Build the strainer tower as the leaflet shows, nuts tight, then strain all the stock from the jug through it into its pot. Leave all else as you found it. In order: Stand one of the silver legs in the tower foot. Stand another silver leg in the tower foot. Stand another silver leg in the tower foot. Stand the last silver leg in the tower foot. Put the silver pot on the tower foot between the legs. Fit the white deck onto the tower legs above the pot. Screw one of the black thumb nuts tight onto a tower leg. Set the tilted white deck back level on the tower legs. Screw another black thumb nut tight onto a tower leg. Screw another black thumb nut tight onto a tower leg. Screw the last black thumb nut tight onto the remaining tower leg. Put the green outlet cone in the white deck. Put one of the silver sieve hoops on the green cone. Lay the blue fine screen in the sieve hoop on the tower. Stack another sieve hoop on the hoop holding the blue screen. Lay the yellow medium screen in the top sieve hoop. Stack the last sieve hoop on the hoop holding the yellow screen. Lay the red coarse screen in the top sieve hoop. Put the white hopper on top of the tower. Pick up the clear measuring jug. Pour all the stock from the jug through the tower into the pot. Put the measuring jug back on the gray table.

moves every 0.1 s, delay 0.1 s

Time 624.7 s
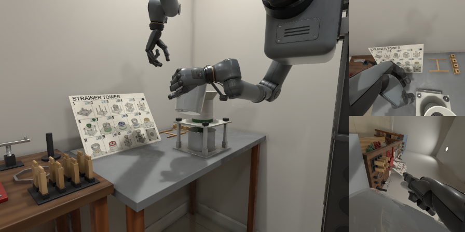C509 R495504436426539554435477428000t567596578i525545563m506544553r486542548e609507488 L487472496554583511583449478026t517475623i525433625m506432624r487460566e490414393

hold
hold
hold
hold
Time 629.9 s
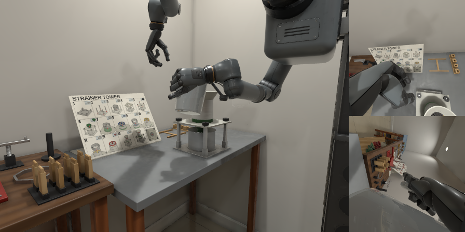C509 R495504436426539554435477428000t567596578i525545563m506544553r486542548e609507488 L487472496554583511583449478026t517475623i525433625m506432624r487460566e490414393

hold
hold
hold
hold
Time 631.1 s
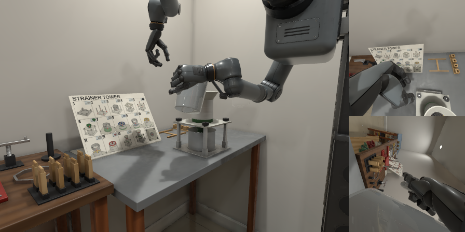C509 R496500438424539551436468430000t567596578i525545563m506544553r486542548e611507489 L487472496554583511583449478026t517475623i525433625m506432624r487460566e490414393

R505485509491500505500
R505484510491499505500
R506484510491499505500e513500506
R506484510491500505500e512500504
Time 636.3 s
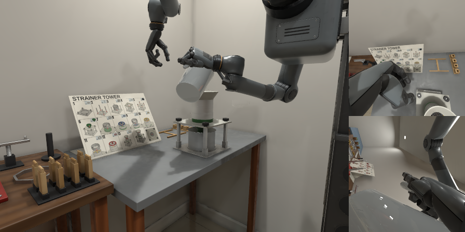C509 R503481453413535534452427452000t568596578i525545562m506543553r486542548e630508491 L487472496554583511583449478026t517475623i525433625m506432624r487460566e490414393

R501498501499500500500e501499501
R502498501499500500500e501500502
R502498501499500499500e500500502
R502497501499500499500e500500501
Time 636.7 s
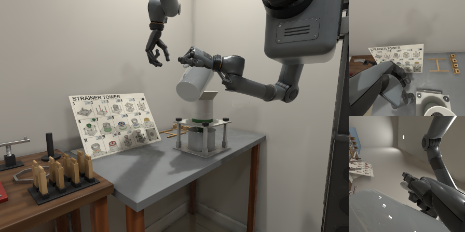C509 R503481454412534533453425453000t568596578i525545562m506543553r486542548e631508491 L487472496554583511583449478026t517475623i525433625m506432624r487460566e490414393

R502498500499500500500e501499501
R501498500499500500500e501500501
R501498501499500499500e500500501
R502498501499500499500e501500502
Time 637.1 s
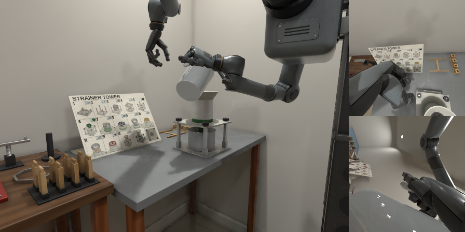C509 R503480454412534533454424454000t568596578i525545562m506543553r486542548e631508491 L487472496554583511583449478026t517475623i525433625m506432624r487460566e490414393

R502498501499501500500e501500502
R502498501499501500500e501500501
R501498501499500500500e501500501
R501497501e501500501
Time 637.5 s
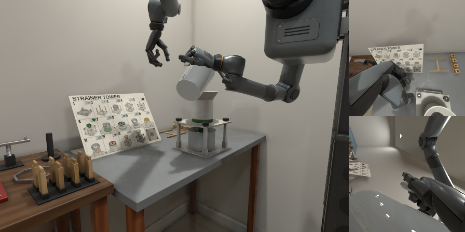C509 R504480454412534532454423456000t568596578i525545562m506543553r486542548e632508491 L487472496554583511583449478026t517475623i525433625m506432624r487460566e490414393

R502498501499500499500e501500501
R502498501498500499500e501500501
R502498501498500500500e501499501
Re501499501
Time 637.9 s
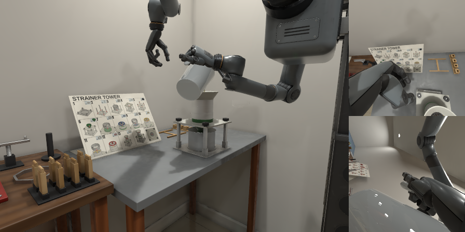C509 R504479455411534531455421458000t568596578i525545562m506543553r486542548e632509490 L487472496554583511583449478026t517475623i525433625m506432624r487460566e490414393

R502498500499500500500
R501498501
R501498501499500499500
R502498501499500500500
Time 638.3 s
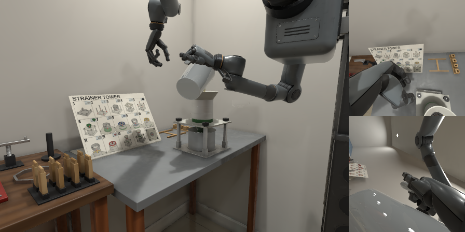C509 R504478455411533531456420459000t568596578i525545562m506543553r486542548e633508490 L487472496554583511583449478026t517475623i525433625m506432624r487460566e490414393

R502498501499500500500
R502498501499500500500
R502498501
hold
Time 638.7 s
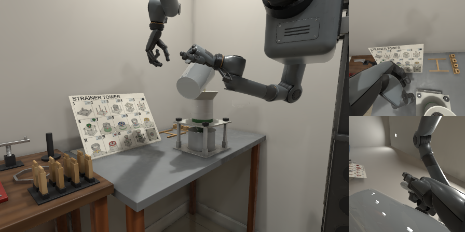C509 R505478456410532530457419460000t568596578i525545562m506543553r486542548e634509490 L487472496554583511583449478026t517475623i525433625m506432624r487460566e490414393

hold
hold
hold
hold
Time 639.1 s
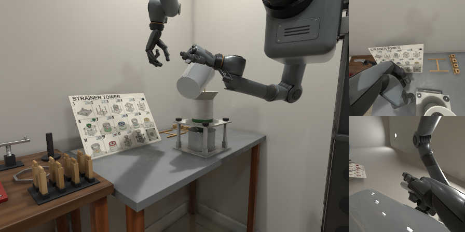C509 R505477456410532530457419460000t568596578i525545562m506543553r486542548e634508490 L487472496554583511583449478026t517475623i525433625m506432624r487460566e490414393

hold
hold
hold
R501499500499500499500
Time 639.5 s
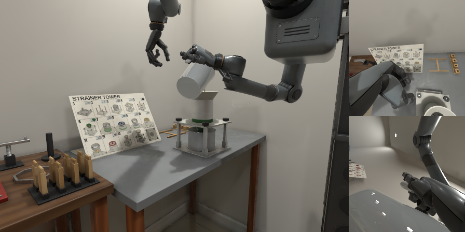C509 R505477456410532530457419460000t568596578i525545562m506543553r486542548e634508490 L487472496554583511583449478026t517475623i525433625m506432624r487460566e490414393

hold
R501498501499500500500
R502498501499500500500
R502499501499500500500
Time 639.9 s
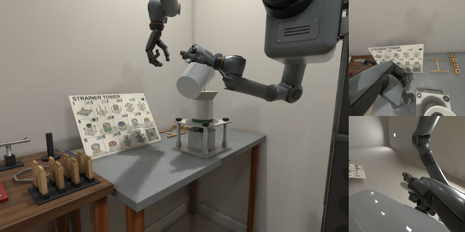C509 R505477456410532530458418462000t568596578i525545562m506543553r486542548e634509489 L487472496554583511583449478026t517475623i525433625m506432624r487460566e490414393

R502499501499500500500
R501499501498500500500
R501498501
R501498501e500500503
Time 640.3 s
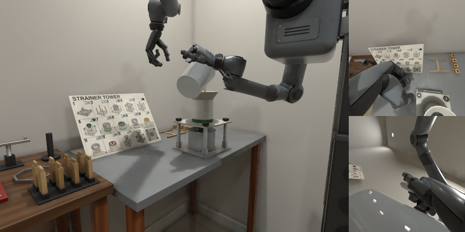C509 R505477457410532529459417463000t568596578i525545562m506543553r486542548e635509489 L487472496554583511583449478026t517475623i525433625m506432624r487460566e490414393

R502498502499500500500e500500503
Re501500501
R502499501499500500500
R502499501498500500500
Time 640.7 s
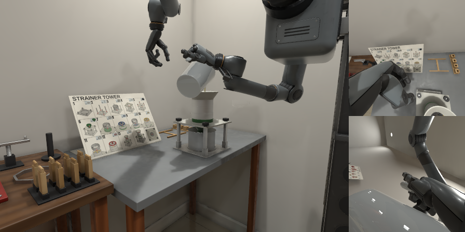C509 R505476457409531528460416464000t568596578i525545562m506543553r486542548e635509490 L487472496554583511583449478026t517475623i525433625m506432624r487460566e490414393

R501499501
R501498501499500500500
R502498501499500500500
R502499501499500500500
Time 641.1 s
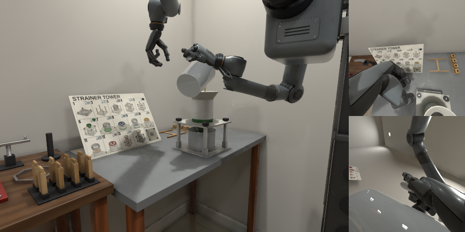C509 R506475458409531528461414466000t568596578i525545562m506543553r486542548e635509490 L487472496554583511583449478026t517475623i525433625m506432624r487460566e490414393

R502499501498500500500
R501499501
R501499501499501500500
R501498501499501500500
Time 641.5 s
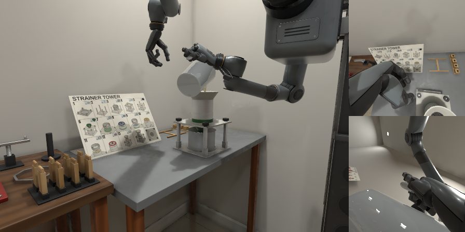C509 R506475458409531527461413468000t568596578i525545562m506543553r486542548e636509490 L487472496554583511583449478026t517475623i525433625m506432624r487460566e490414393

R502499501499500500500
R502499501499500500500
R502499501498500500500
R501498501
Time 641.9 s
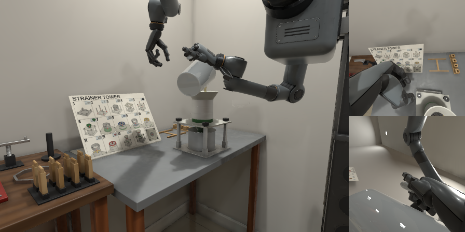C509 R506475459409530527462412470000t568596578i525545562m506543553r486542548e636508490 L487472496554583511583449478026t517475623i525433625m506432624r487460566e490414393

R501498501499500500500
R501498501499500500500
R502499501499500500500
R502499501498500501500
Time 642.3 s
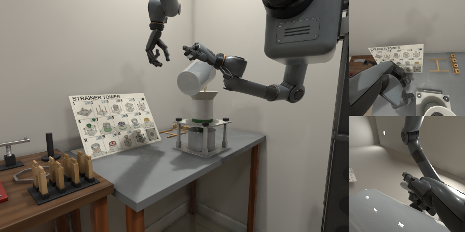C509 R507474459408530526463411472000t568596578i525545562m506543553r486542548e636508490 L487472496554583511583449478026t517475623i525433625m506432624r487460566e490414393

R502498502
R502498502498500500500
R502498502498500500500
R502498502498500501500
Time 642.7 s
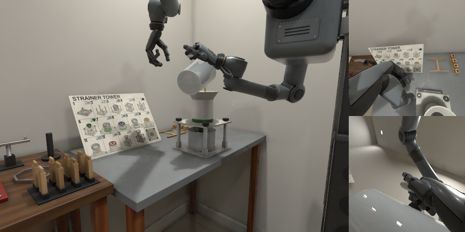C509 R507473460408529525465410474000t568596578i525544562m506543553r486542548e637508490 L487472496554583511583449478026t517475623i525433625m506432624r487460566e490414393

R501497502498500501500
R501497502498500500500
R502498502498500500500
hold
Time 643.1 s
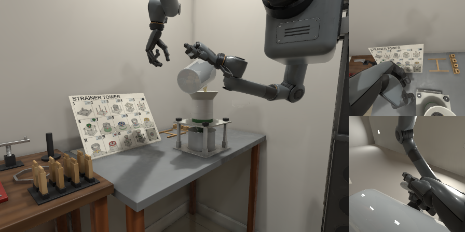C509 R508472461407528524466409477000t568596578i525544562m506543553r486542548e637508491 L487472496554583511583449478026t517475623i525433625m506432624r487460566e490414393

R501499500
R500499500500500500500
hold
hold
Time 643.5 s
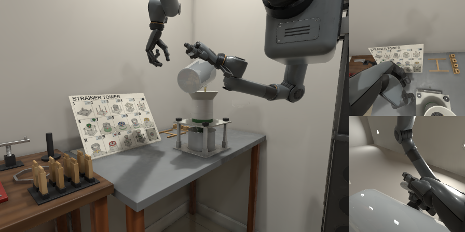C509 R508472461407528524467408477000t568596578i525544562m506543553r486542548e638508491 L487472496554583511583449478026t517475623i525433625m506432624r487460566e490414393

hold
hold
hold
hold
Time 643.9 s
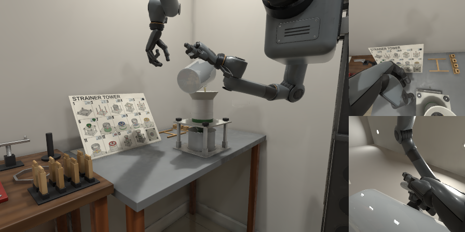C509 R508472461407528524467408477000t568596578i525544562m506543553r486542548e637508492 L487472496554583511583449478026t517475623i525433625m506432624r487460566e490414393

hold
hold
R502499500499500500500
R502498501498500501500
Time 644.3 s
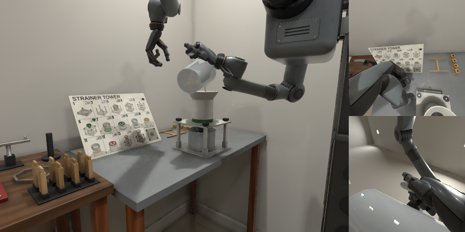C509 R508472461407528524467408478000t568596578i525544562m506543553r486542548e638508492 L487472496554583511583449478026t517475623i525433625m506432624r487460566e490414393

R502497502498500501500
R502497502498500501500
R502498502498500500500
R501498502498500500500
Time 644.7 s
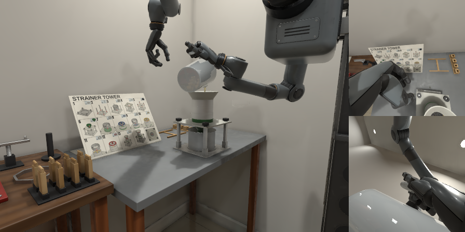C509 R508471462406526523469407480000t568596578i525544562m506543553r486542548e638507492 L487472496554583511583449478026t517475623i525433625m506432624r487460566e490414393

R502497502497500501500
R502497502497500501500
R502497503498500501500
R502497503497500502500
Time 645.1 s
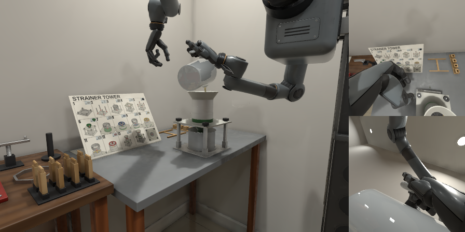C509 R509470463406526522470406484000t568596578i525544562m506543553r486542548e638507493 L487472496554583511583449478026t517475623i525433625m506432624r487460566e490414393

R502496503497500502500
R502496503497500501500i500501496
R503496504496500502500
R503497504496500502500
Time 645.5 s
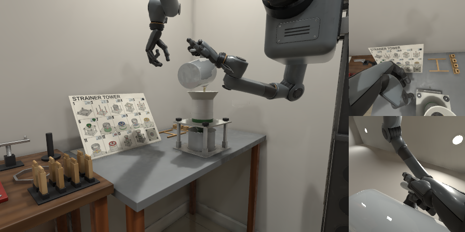C509 R510469464405524521473404488000t568596578i525544562m506543553r486542548e639506494 L487472496554583511583449478026t517475623i525433625m506432624r487460566e490414393

R503497504496501502500
R503496504496501502500
R503496504497500502500
R502496504497500502500
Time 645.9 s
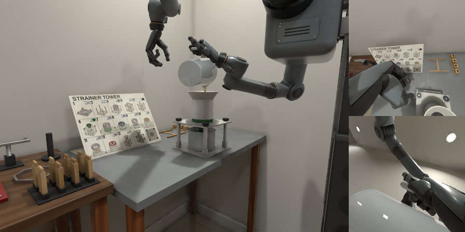C509 R511467466405522520477403494000t568596578i525544562m506543553r486542548e639506495 L487472496554583511583449478026t517475623i525433625m506432624r487460566e490414393

R503496504496500502500
R503496505495500502500
R504496506494500503500
R505495506494500504500
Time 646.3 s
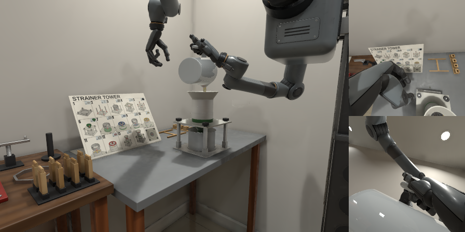C509 R512466468404519519480402501000t568596578i525544562m506543553r486542548e640505497 L487472496554583511583449478026t517475623i525433625m506432624r487460566e490414393

R505494507493500504500
R505494509492500504500
R506496510493500504500
R507496510493500504500
